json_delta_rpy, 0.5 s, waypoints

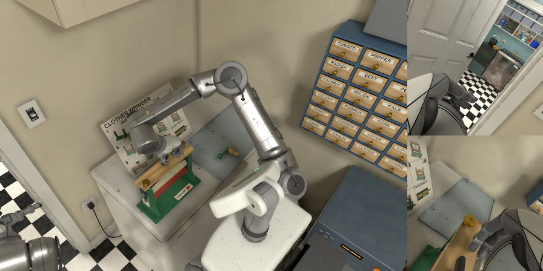R 494 -73 259, 0 0 -100, 5 -100 0, 43, tips 14 23 134, 26 82 136, 6 82 136, -11 44 71. L 605 422 376, 62 -65 -44, -69 -72 7, 104, tips 9 10 133, 25 -112 135, 6 -113 135, -11 -113 131. Base. Camera -74 335 1124, 47 -49 -73, -71 -70 1

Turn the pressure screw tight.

{"right": {"position": {"x": 18.4, "y": 11.6, "z": -0.1}, "rotation": {"roll": 0.1, "pitch": 0.1, "yaw": 0.0}, "grip": 0.47, "thumb": {"thumb_x": -0.6, "thumb_y": -5.3, "thumb_z": 0.0}, "index": {"index_x": 0.0, "index_y": 0.1, "index_z": 0.0}, "middle": {"middle_x": 0.0, "middle_y": 0.3, "middle_z": -0.2}, "ring": {"ring_x": 0.0, "ring_y": 0.0, "ring_z": 0.1}}, "left": {"position": {"x": 0.7, "y": -0.3, "z": -0.2}, "rotation": {"roll": 0.1, "pitch": 0.0, "yaw": 0.0}, "middle": {"middle_x": 0.0, "middle_y": 0.1, "middle_z": 0.0}}}
